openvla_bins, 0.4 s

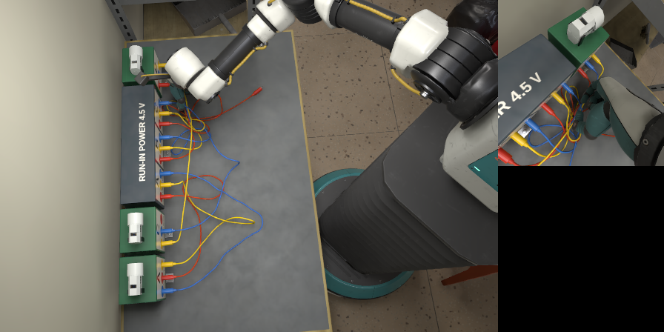R -199 -178 1116, -2 64 77, -30 -74 61, 8, tips 17 30 106, 18 63 107, 7 43 74, -10 40 66, -22 39 60. Base. Camera 1094, 0 -29 -96

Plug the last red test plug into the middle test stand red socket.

137 136 121 117 136 70 21 128 128 128 128 128 128 128 128 128 128 128 128 128 128 128 128 128 128
